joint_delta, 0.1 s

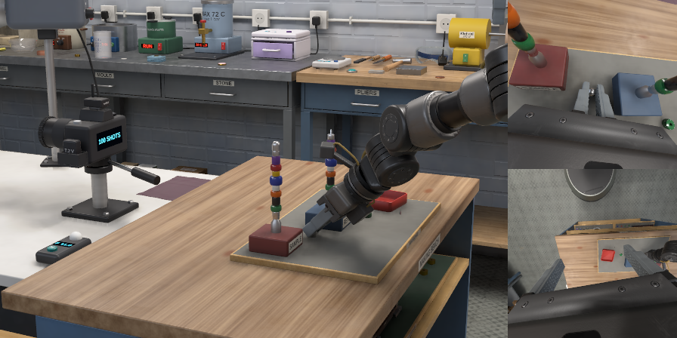R joints 161 1 -141 102 -26 61 -166, 450 -82 386, 0 0 -100, 0 100 0, 110. L joints 89 28 -116 78 -24 -19 -63, 749 193 29, 67 -23 -71, -32 -95 0, 13. Torso joints 754. Camera 486 1609 517, 25 -94 -25, -97 -25 -1

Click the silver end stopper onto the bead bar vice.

R499501501504500495502500 L514499491508496502513487 T503
